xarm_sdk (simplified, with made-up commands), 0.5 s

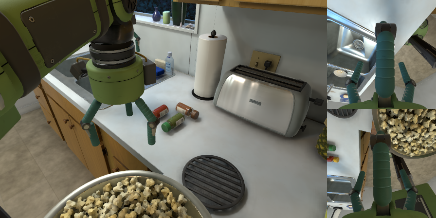R 454 -29 256, 0 0 -100, 0 -100 0, 102. L 379 483 250, 5 -4 -100, 21 -98 5, 102. Camera 521 -304 503, 2 82 -57, 100 -2 -1
right.set_servo_cartesian([453.7, -29.5, 256.0, -179.9, 0.0, 0.0])
right.set_gripper_position(850)
left.set_servo_cartesian([378.8, 483.0, 250.1, 177.1, -2.3, 12.0])
left.set_gripper_position(850)

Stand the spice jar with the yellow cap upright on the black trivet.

right.set_servo_cartesian([453.7, -29.4, 255.7, -180.0, 0.0, 0.0])
left.set_servo_cartesian([371.3, 499.5, 153.1, 172.9, -0.9, 14.8])
